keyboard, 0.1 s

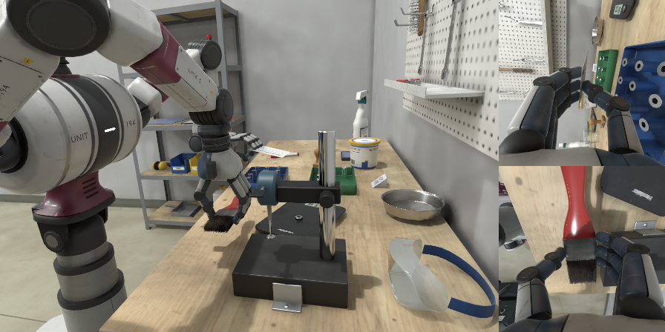R -73 289 651, 3 100 3, 98 -3 -22, 45, tips 0 -34 145, 23 29 147, 0 29 147, -23 28 146. L 4 246 1084, 88 5 -46, -5 100 2, 0, tips 0 8 144, 23 -6 146, 0 -6 146, -23 -6 146. Camera 387, -2 27 96, 100 7 0

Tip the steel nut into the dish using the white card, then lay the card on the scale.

R> d19 r3 w7 k1 e2 l1 x15 L> d5 f2 s20
